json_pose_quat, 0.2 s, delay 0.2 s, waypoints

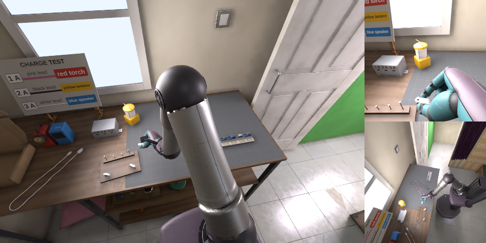R 520 203 131, 20 64 -74, 97 -21 8, 0, tips 15 35 125, 16 57 126, 7 45 66, -10 41 59, -22 40 54. Base. Camera 19 134 803, 65 -18 -74, -26 -97 0
{"arm": {"position": [0.520, 0.203, 0.131], "rotation": [0.194, -0.716, -0.599, -0.301], "gripper": 0.000, "thumb": [0.015, 0.035, 0.125], "index": [0.016, 0.057, 0.126], "middle": [0.007, 0.045, 0.066], "ring": [-0.010, 0.041, 0.059], "little": [-0.022, 0.040, 0.054]}, "base": [0.000, 0.000, 0.000]}

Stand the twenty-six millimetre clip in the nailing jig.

{"arm": {"position": [0.533, 0.089, 0.134], "rotation": [0.193, -0.714, -0.601, -0.304], "thumb": [0.016, 0.043, 0.123], "index": [0.017, 0.049, 0.124], "little": [-0.022, 0.040, 0.053]}}
